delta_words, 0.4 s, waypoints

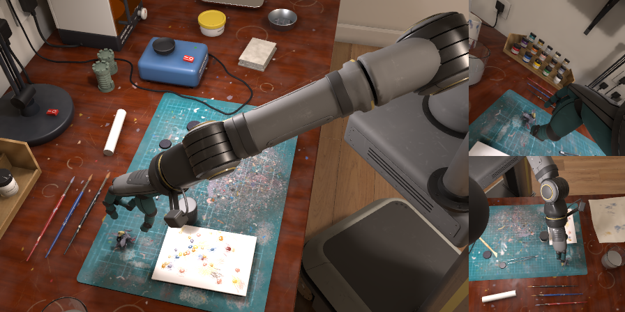R -168 633 398, -18 97 -14, -93 -12 35, 25, tips 13 13 104, 13 66 105, 6 36 63. Camera 699, 0 77 64, 100 0 0

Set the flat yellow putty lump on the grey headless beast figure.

R right 1 down 17 away 10 tipnear 9 cw 26 tipright 1 open 1t500500500i500500500m500500500
